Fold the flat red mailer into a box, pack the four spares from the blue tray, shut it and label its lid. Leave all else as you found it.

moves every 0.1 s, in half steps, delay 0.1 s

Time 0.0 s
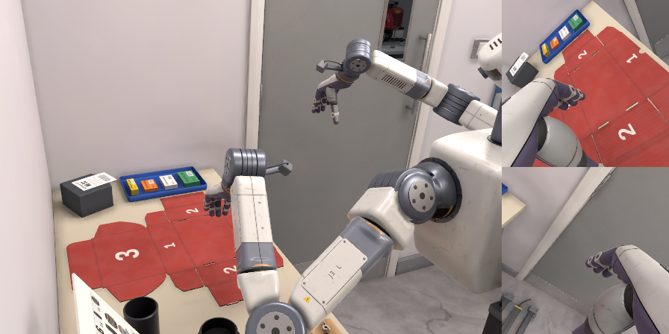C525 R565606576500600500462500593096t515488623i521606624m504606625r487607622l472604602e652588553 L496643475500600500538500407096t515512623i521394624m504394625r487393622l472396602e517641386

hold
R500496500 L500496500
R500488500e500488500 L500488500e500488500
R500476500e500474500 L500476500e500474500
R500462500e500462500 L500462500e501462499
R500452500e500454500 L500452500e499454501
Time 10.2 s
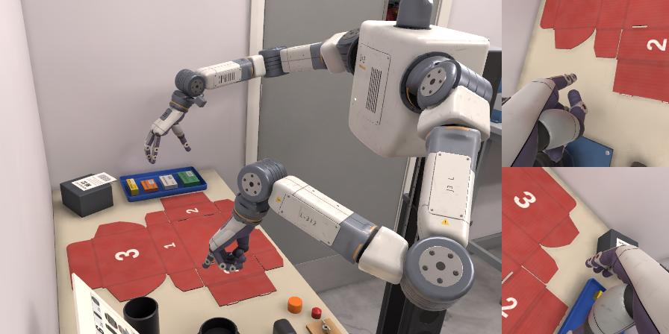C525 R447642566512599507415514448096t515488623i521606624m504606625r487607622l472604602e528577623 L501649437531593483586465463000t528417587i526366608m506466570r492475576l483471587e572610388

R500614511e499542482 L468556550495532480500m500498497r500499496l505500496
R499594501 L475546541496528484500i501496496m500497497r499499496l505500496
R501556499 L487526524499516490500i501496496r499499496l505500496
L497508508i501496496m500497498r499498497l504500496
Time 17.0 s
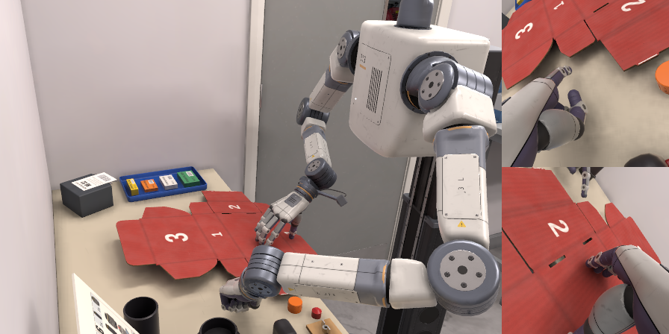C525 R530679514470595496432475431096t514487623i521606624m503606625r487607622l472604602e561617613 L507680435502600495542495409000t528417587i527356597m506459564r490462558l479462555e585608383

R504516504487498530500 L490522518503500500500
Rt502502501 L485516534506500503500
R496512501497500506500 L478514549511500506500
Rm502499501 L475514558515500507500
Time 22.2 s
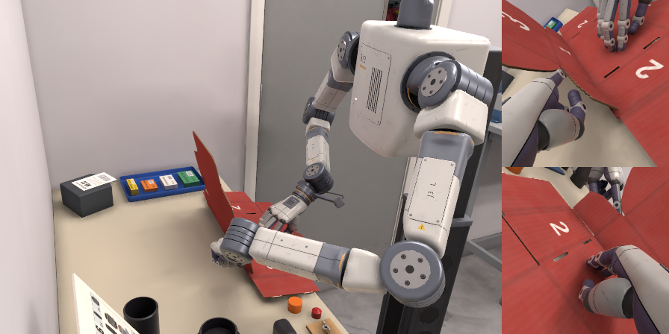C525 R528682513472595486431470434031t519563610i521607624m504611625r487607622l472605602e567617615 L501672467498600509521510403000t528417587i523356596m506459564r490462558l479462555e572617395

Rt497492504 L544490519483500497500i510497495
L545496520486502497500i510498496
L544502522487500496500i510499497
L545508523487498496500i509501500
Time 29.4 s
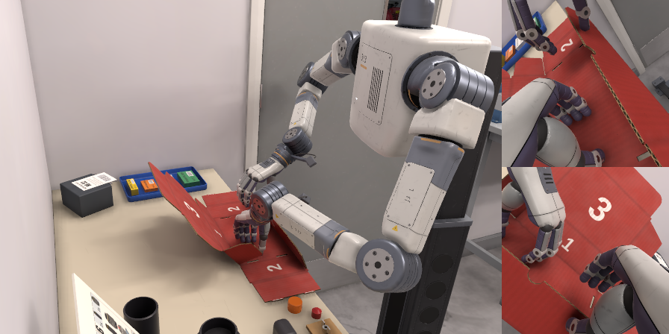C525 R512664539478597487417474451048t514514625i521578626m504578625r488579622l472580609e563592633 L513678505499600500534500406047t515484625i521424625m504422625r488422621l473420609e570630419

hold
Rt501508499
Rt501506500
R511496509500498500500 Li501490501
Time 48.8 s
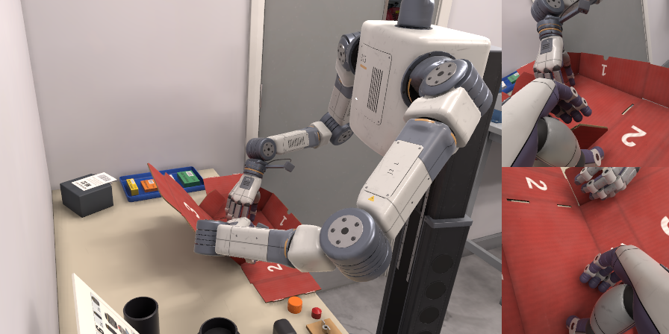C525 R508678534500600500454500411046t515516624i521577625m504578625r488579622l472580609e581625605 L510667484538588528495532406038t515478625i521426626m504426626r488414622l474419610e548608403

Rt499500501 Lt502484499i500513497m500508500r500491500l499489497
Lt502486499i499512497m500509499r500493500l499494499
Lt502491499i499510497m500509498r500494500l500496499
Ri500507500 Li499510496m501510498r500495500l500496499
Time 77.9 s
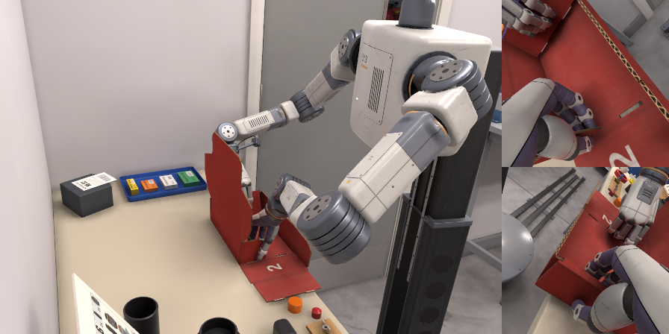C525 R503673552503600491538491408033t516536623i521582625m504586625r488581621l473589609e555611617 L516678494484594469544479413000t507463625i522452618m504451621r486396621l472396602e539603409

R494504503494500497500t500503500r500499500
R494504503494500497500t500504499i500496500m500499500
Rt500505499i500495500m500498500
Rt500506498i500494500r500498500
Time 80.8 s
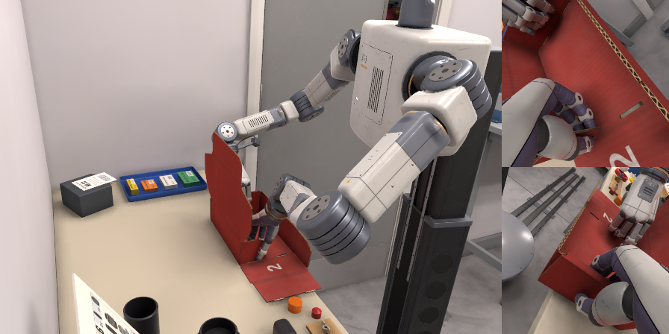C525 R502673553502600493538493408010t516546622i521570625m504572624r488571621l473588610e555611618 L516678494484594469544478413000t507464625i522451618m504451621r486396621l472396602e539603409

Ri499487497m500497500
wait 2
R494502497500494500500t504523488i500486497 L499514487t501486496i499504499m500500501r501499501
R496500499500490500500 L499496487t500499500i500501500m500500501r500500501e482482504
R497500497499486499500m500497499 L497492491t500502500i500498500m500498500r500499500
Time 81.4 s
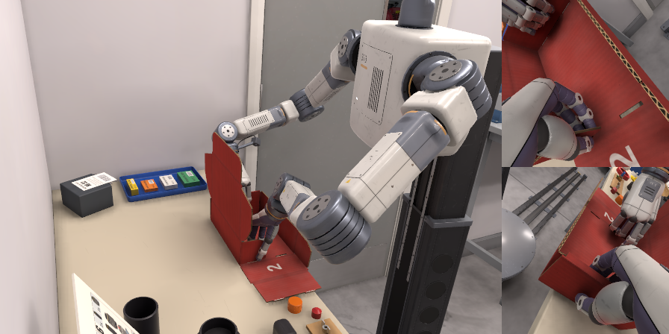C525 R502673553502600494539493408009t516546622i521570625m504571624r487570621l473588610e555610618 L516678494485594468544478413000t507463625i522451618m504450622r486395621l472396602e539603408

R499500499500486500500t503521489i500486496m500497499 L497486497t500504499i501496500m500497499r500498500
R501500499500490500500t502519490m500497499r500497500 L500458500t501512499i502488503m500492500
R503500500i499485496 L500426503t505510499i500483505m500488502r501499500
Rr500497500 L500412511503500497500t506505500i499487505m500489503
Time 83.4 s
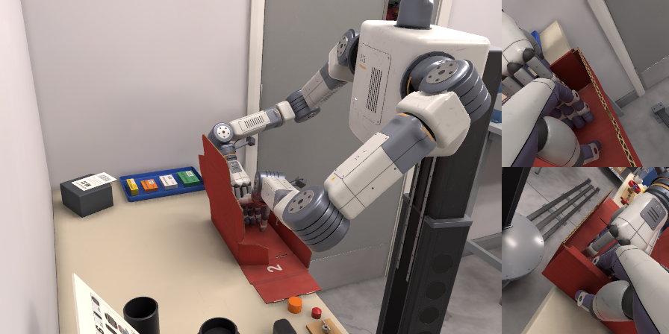C525 R502673553503600494549493413004t517549622i521568625m504568624r487566621l473588610e553611616 L516677532505600507537504407025t515473624i521434625m504434625r488428622l472426609e536610427

Lt500498500i500502500m500501500r500505500
Lt501493499i499504499m500502499
Li499491500
Rt500522489m500497499 Li499487502
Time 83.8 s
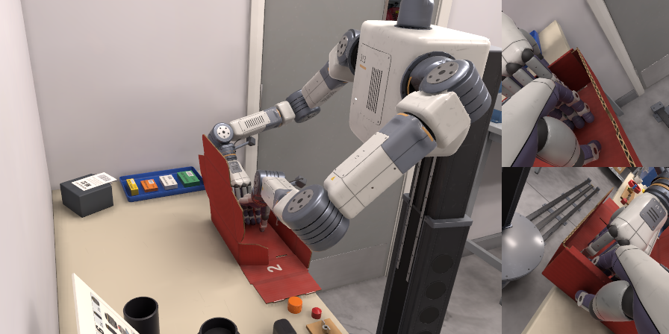C525 R502673553503600494549493413004t517549622i521568625m504568624r487566621l473588610e553611616 L516678532505600506537504407023t515473624i521436625m504435625r488433622l472431609e536610428

Li500487502
Li501487501
Li502487500
Li502487499
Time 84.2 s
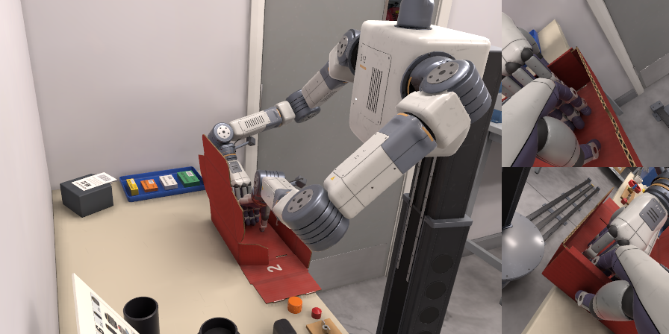C525 R502673553503600494549493413004t517549623i521568625m504568624r487566621l473588610e553611616 L516678532506600506537503407030t515472623i521420627m504436624r488433622l472431609e536610428

Li501487498
Li501487498
Li501487497
Li501487496
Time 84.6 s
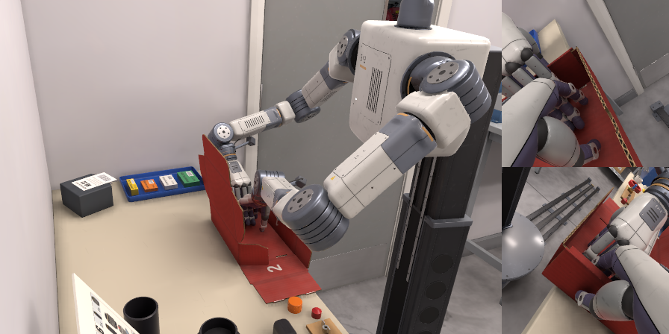C525 R502673553503600494549493413004t517549623i521568625m504568624r487566621l473588610e553611616 L516678532506600506537503407040t515472623i523400625m504436624r488433622l472431609e536610428

Li501487495
Li501488495
Li501489494
Rt499522488 Li501490494
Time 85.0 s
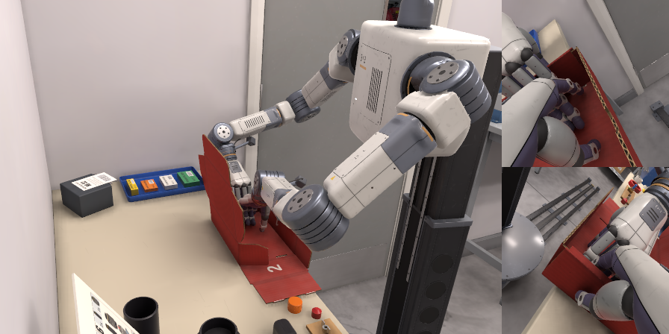C525 R502673553503600494549493413004t517549623i521568625m504568624r487566621l473588610e553611616 L516678532506600506537503407048t515473623i524385620m504436624r488433622l472431609e536610428

Li501490494
Li501490493
Li501491493
hold
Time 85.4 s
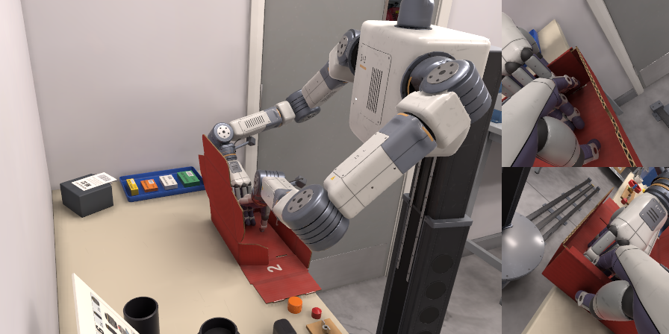C525 R502673553503600494549493413004t516549623i521568625m504568624r487565621l473588610e553611616 L516678531506600505537503407052t515471623i525374613m504436624r488433622l472431609e536610428

Rt499518491i500486496l500501500 Li501489492
R497500500497500497500t499507497i500495499m500499500r500499500
R497500500493500496500t500499500i500501500m500501500r500501500
R497498503489500494500t500497500i500503500m500503500r500503500l500502499 Li500492493
R499496501487500493500t500496500i500505500m500506500r500505500l500504499
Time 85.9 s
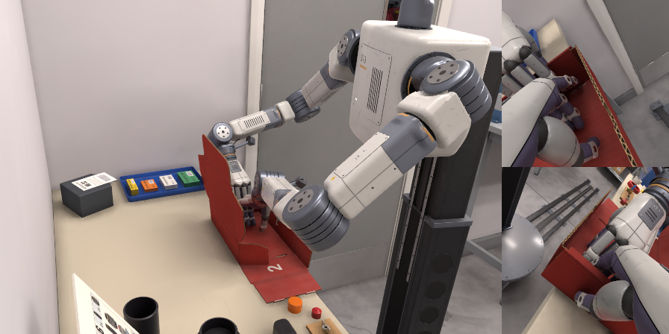C525 R502673553504600493549491413006t517547623i521569625m504568624r487566621l473589609e552611616 L516678531506600505536503407051t516469623i525372612m504436624r488433622l472431609e536610427

R497476503t499474501i500515500m500516501r500512501l500511495
R496450507494500497500t499472500i500512500m500512501r500512501l500510496 Li501491492
R494430508t499475499i500504500m500505501r500506500l500505498 Li502490491
R494430511501502501500t499490499i500497500m500496500l500499501 Li503490491
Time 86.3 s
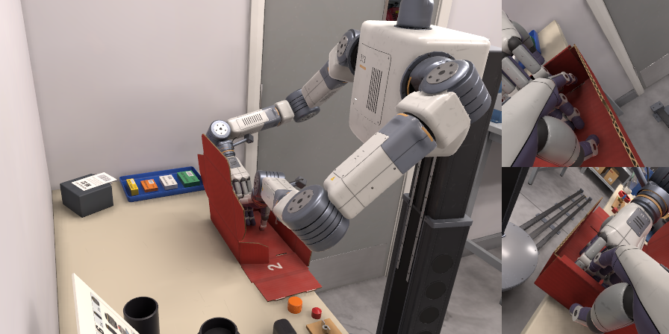C525 R502668553507599487548485414041t516525625i521582625m504582625r487577622l473598605e552610617 L516678532505600506536504407050t516467622i525369609m504436624r488433622l472431609e536610428

R490444515514514509500t499498500i500496500l500495502 Li503490491
R483462522524526519500l500494503
R484482518521524519500l500493503 Li503490491
R489492511l500492502
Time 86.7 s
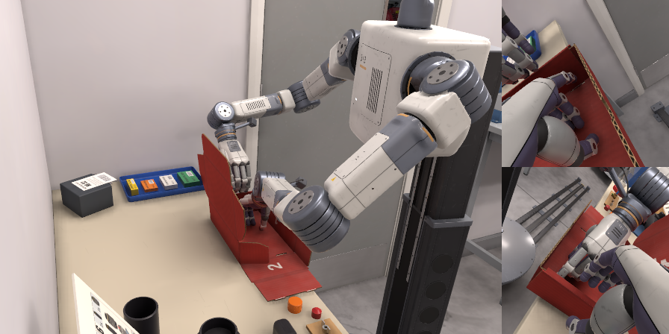C525 R500656557498600496539497408047t515516624i521578625m504578625r487578621l472594607e555602625 L516678531505600507536504407050t516466622i526368608m504435624r488433622l472431609e536610427

Rl500492501
Rl500492500
R499504501 Li499496496
R499506504l500497500 Li497496495
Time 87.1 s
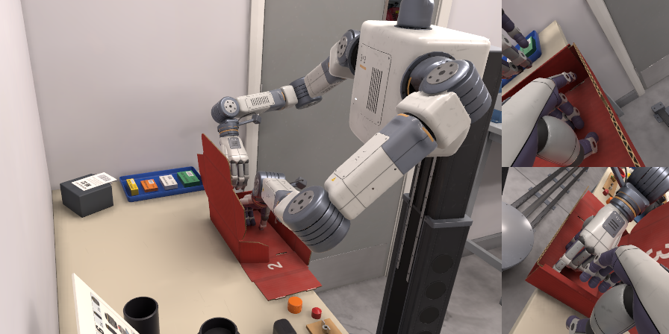C525 R499656557496600499537500407047t515516624i521578625m504578625r487578621l472584609e555602625 L516678532505600507536505407048t517463622i527365606m504436623r488433622l472431609e536610427

R494510511500498500500 Li496496495
R490518513500496500500l500499500 Li495495495
R491526508 Li496492491
R496532504 Li497490490
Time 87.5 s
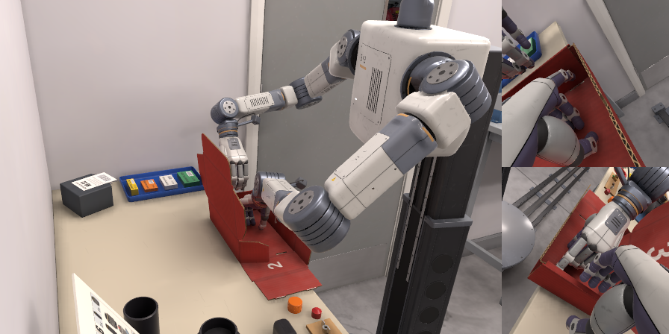C525 R498657559496600498538500407047t515516624i521578625m504578625r487578621l472581609e555602625 L516678532505600507536505407048t517463622i525365605m504436623r488433622l472431609e536610427

R497534503
R499540504
R497552506m500502501 Li504495494
R498556507 Li507497496
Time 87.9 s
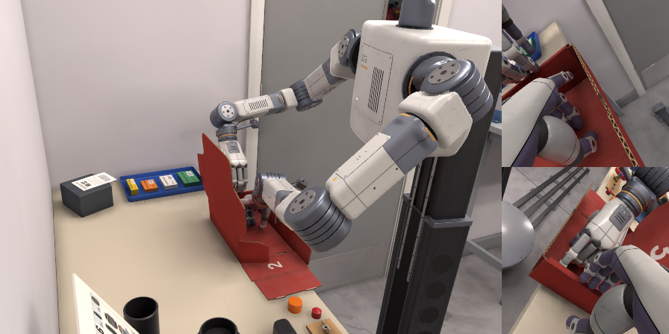C525 R498660558496600496539498408045t515516624i521576624m504576624r487578621l472580609e555604623 L517678532504600507536505407048t516462621i523363604m503435623r488433622l472431609e536610427

R497554508i500502502m500504503 Lt500505502i509497496
Ri500504503 Li508494493
Rm499505504 Li505492491
Ri500506503m499507504 Li500491490
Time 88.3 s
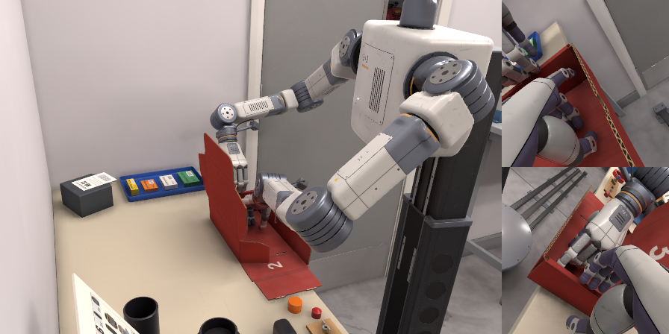C525 R498661558496600494539496408043t515516624i521575623m504574622r487578621l472580609e555604623 L517678532504600508537506407048t516462621i530363603m504435623r488433622l472431609e536610427

Ri500506503m499508505 L499516499t500504502i497494495
Ri500507503m499509505 L497500497497502497500t500502500i499498498
R496550510i500508503m499510505 L496484493t500501500i501500499m500499500r500499500l500499500
R496536510m499510505 L496480482496480499500t500502500i502499499m500498500r500498500l500498500
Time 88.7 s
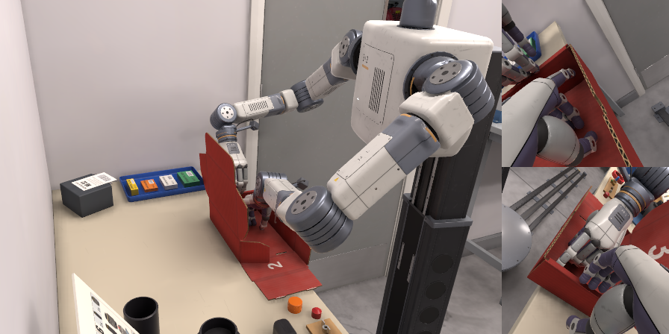C525 R498660558496600493539495408045t515516624i521576625m504575623r487578621l472580609e555604623 L517677531504600507536505407050t516463622i529362602m504435624r488433622l472431609e536610427

R497516508i500508502m499510505 L495484469493454498500t500514502i497515512m500489500r500489500l500488500
R499498504m499509505 L496496459493436498500t499517502i493527518m500489501e565552476
R499482504508502500500 L496496456493432501500t499515502i493532517
R488476517496506496500i500500499 L501496458494432503500t499509501i495529511
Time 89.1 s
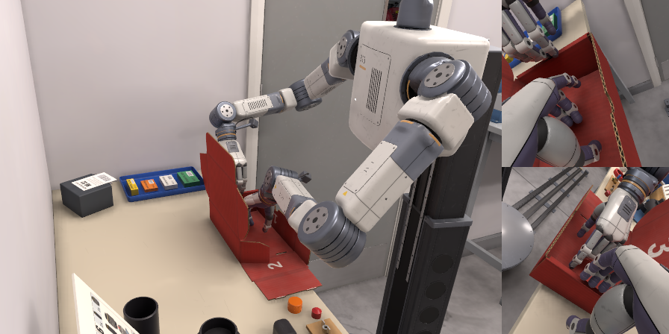C525 R498659559497600496539498408051t515516624i521583627m504581627r487578621l472580609e555603624 L517675525504600504562501421058t515476623i525382617m504425624r488423622l472420610e543616423

R478474535483512491500i500496498m500498499 L503496458494432503500t500505501i498524506m500498501
R468484550472518488500i500495498m501494497 L503506460493436501500i499519503
R464492557466520485500i500497499m501494497 L502518465493442501500t500502500i499514501e546532516
R461498560463522485500 L500532477496462501500i499511500
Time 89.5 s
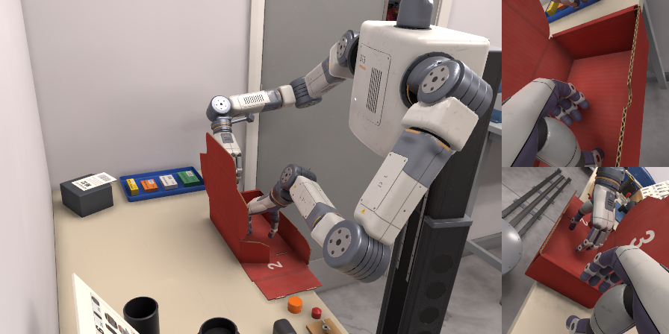C525 R494655565502599484530484406049t515516624i521579625m504581626r487578621l472580609e555601625 L517675517502600502589499455051t515483624i521413625m504422625r488422622l472419609e556625423

R464502557463520485500m500498499 L499542487496482501500i500507500
R475502538475514488500m500499500 L500534497
R488502517489506494500
L504528496499500499500i500502500
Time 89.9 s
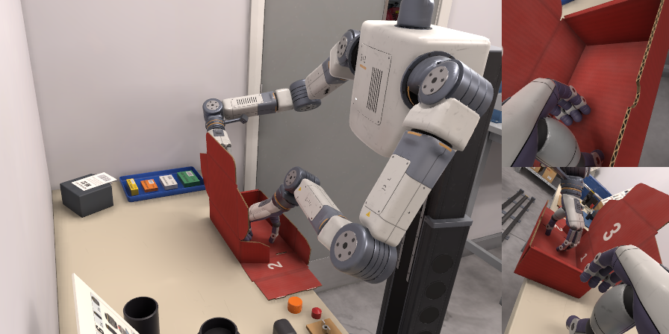C525 R489654574507593463517462409047t515516624i521578625m504578625r487578621l472580609e555604623 L517678515500600501594500467048t514485624i521421625m504423625r488422622l472419609e560627425

Lt501499501m501498501
hold
Lt502498501
Lm500497501
R499502501 Li500503501m500497501
Li500503500
Lt503498500i500504500
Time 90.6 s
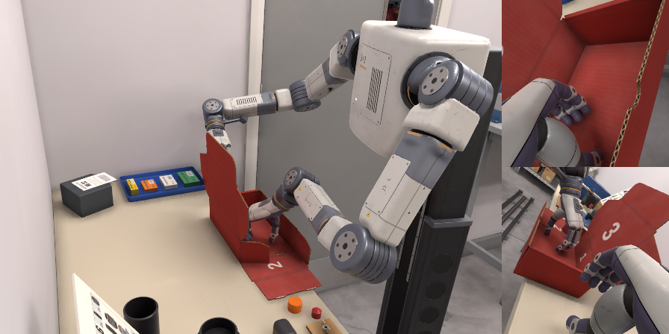C525 R489654574507593463517463409047t515516624i521578625m504578625r487578621l472580609e555604623 L517678515500600501594500467048t514485624i521421626m504423625r488422622l472419609e560627425

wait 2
R455508494496498496500 Li501504500m500497501
R411510486492494489500
R386510474490492484500 L501530496t504497501m500497501
R392508469495492486500 Li500505500
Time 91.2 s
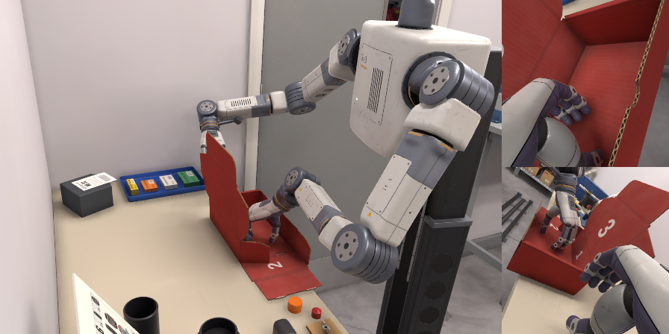C525 R479655572512591460518458411047t515516624i521578625m504578625r487578621l472580609e539607612 L517678515500600501594501467048t514485624i521421626m504422625r488422622l472419609e560627425

R407506467496492490500
R418504468499494493500
R450502462499494493500
R481504454499496496500 L504530496t504496500
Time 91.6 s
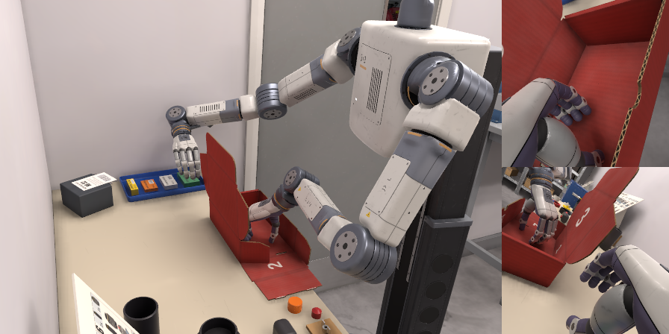C525 R464656566519589458519454413047t515516624i521578625m504578625r487578621l472580609e522603598 L517678515500600501594500467048t514485625i521422626m504422625r488422622l472419609e560627425

R512504452497496497500
R528504454496498499500 Li500504499m500496501
R540502475496504501500e563536545 Lt504495500
R550502499500512506500
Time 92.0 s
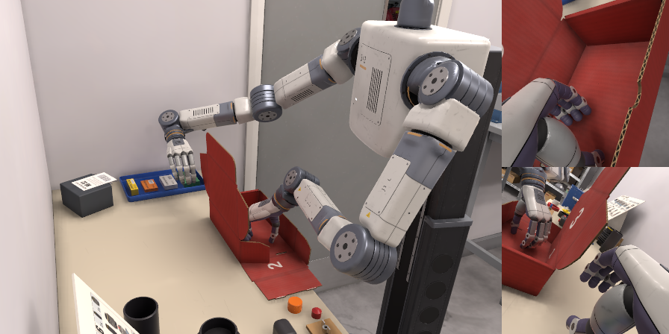C525 R464656557523587457520453414047t515516624i521578625m504578625r487578621l472580609e521605594 L517678515500600501594500466048t514485624i521422626m504422625r488422622l472419609e560627425

R559498524504522510500 Li500499500
R563496528505528514500 Li500497500
R565492524510536513500 Li500497501m499498502
R565488512515540510500 Li500497501
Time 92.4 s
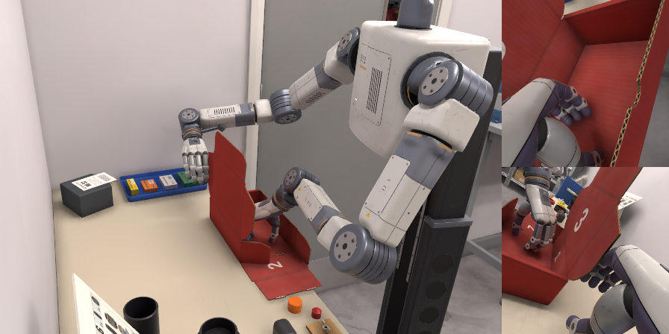C525 R474655559512589457512456411047t515516624i521578625m504578625r487578621l472580609e540610610 L517678515501600501594500466047t515484624i521425625m504421625r488422622l472419609e560627425

R566482502520548506500i501500501 Li500497501
R565480490518552502500 Lt505495500
R560480475516556499500i502500500 Li500495500
R553482463511560497500i502501500
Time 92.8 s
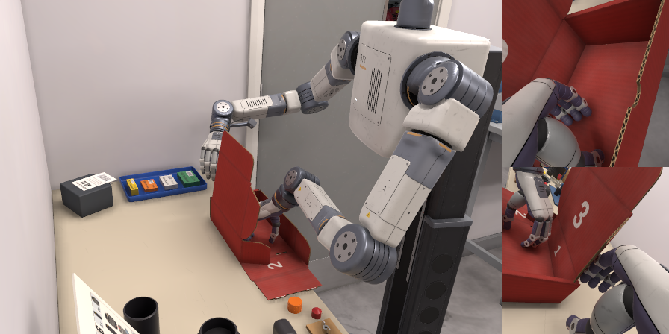C525 R486652560496594467486467407046t515516624i520577626m504578625r487578621l472580609e563604626 L517678515500600501594500466047t514485624i521424625m504422625r488422622l472419609e560627425

R537486452504560499500
R523490447499556501500
R509494444493552504500i501503500e554546473 Lt506495500m500499501
R498496441491552506500e570604426
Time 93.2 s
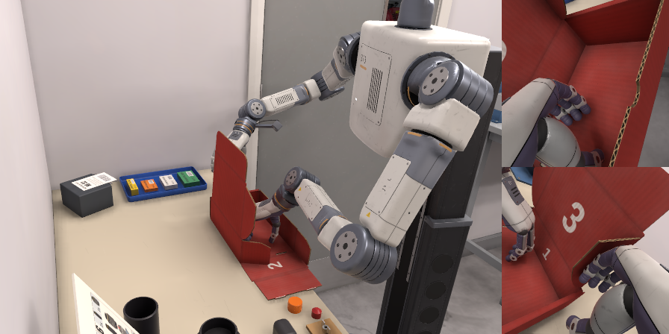C525 R495649553486596476451472417046t515516624i521576626m504578625r487578621l472580609e575596633 L517678515500600501594500466049t514484624i521420625m504421625r488422622l472419609e560627425

R488498439491552508500e581640382 Lm500499502
R481498440494554508500 Li499500501
R480500447494550508500
R472502460496538507500i500502500 Li499501500
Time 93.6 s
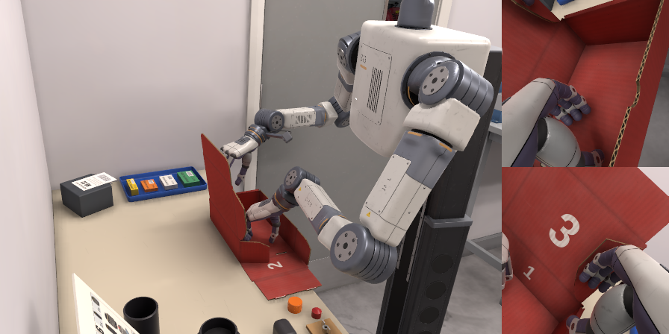C525 R494648541473594477428465440046t515516624i522578626m504577625r487578621l472580609e589618615 L517678515500600501594500466049t514485624i521420625m504422625r488422622l472419609e560627425

R469504471499522504500
R475504485m500502500
R485504496i499500500m500503500 Li500501500
R492506500500500500500i499499500m500504500 Lt506495500i501501500m499499501
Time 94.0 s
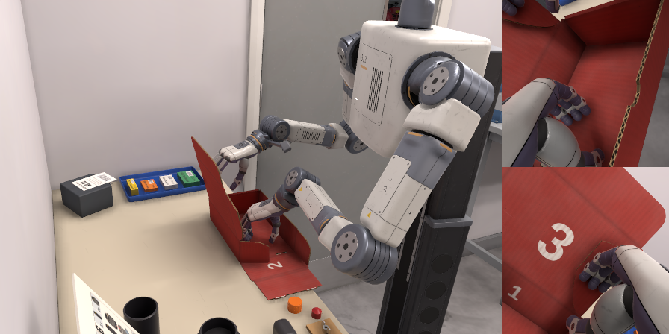C525 R490648535466592481420461455046t515516624i522579626m504575625r487578621l472580609e594629596 L517678515500600501594501466048t515485624i520421625m504422625r488422622l472419609e560627425

R498506507501494499500m500505501
R511506528503478494500i500499500m500505501
R519506551506460492500m500505501
R520508567507448490500e438372666
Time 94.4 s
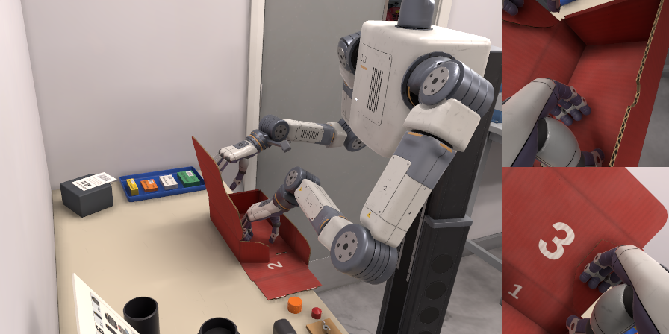C525 R491648538469593479424463447047t515516624i521578626m504579625r487578621l472580609e590621610 L517678515500600501594501466048t515484624i521422626m504421625r488422622l472419609e560627425

R513508568507444490500e421352649 Lt507495501m499500502
R502508565507446490500e422370606
R491508559507448493500m499500500e438418557
R482512556504448496500m500498500e454470519 Lt507494500m499499501
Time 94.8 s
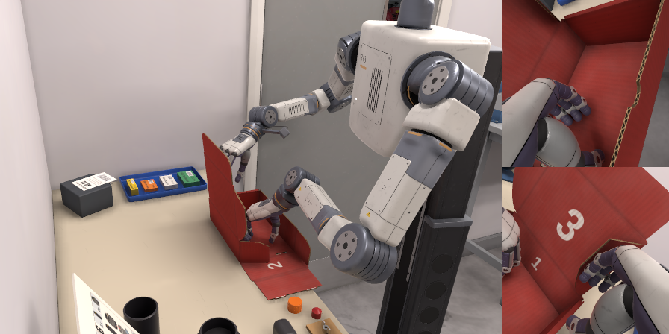C525 R495649549481595476443469424048t515516624i521578626m504581626r487578621l472580609e580601630 L517678515500600501594500466048t515485625i521422625m504422626r488422622l472419609e560627425

R477510556499448499500m500497500
R481506561499462499500
R495500564501484499500
R503500550
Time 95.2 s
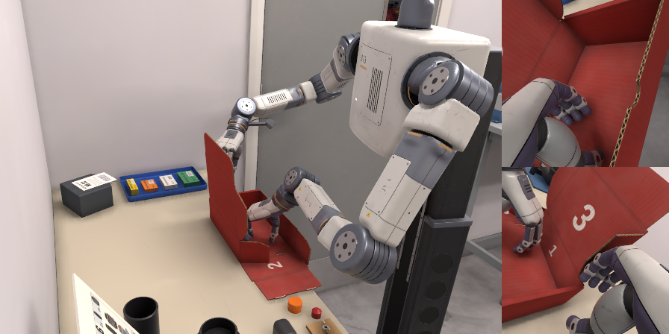C525 R492650560490596472469471410047t515516624i521578626m504578626r487578621l472580609e572598632 L517678515500600501594500466048t515484625i521422625m504422625r488422622l472419609e560627425

R504500527 Lt507494499
hold
hold
hold
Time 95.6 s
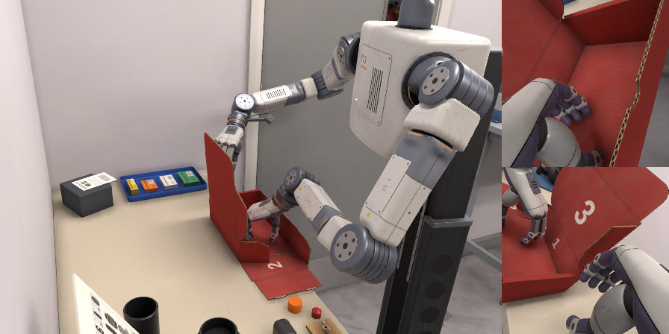C525 R493650566491596474470472409047t515516624i521578626m504578626r487578621l472580609e574595633 L517678515500600501594500466047t516484624i521422625m504422625r488422622l472419609e560627425

Li500499500
R499502499 L503528494t503498500i500497500m500497501r500498500l501498500
R523504495506508497500 L501508496t503513501i500483500m500484501r500486500l500487498
R557508490511518495500 L500478497497498497500t502530500i500468498m500471499r500479501l500479494
